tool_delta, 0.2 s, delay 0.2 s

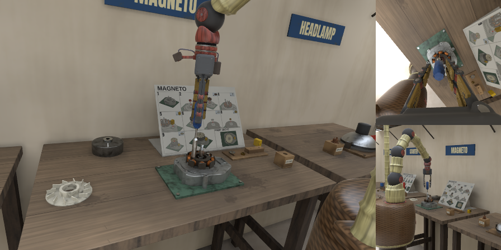R 51 178 689, 0 100 0, 5 0 100, 43. Base. Camera 405, 3 30 95, 100 -10 0

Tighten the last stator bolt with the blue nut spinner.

R500501500500500400500 B500500500
